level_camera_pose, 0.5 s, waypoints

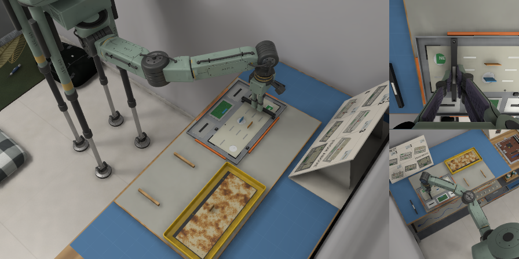R 204 1117 937, 0 100 0, -63 0 -78, 11. Camera 1165, -3 80 59, 100 3 0
R551779484500600500437500422011

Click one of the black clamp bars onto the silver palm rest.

R551782484500600500437500422000
